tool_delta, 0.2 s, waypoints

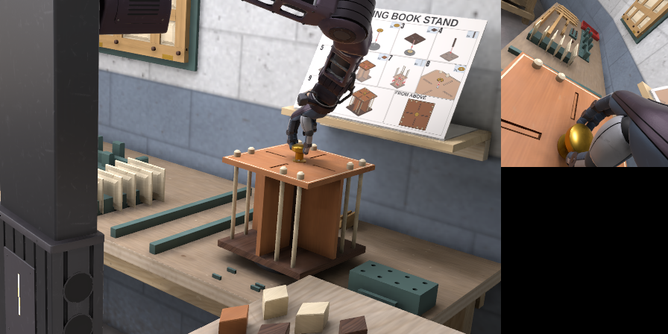R 140 415 1663, 0 100 -1, -48 0 88, 31, tips 12 18 104, 20 61 105, 6 62 105, -8 34 51, -17 33 46. Base. Camera 696, 2 27 96, 100 -6 0

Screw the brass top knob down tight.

R499500500500499521485t503512497i499493499m500494498r500500499l500500499 B500500500
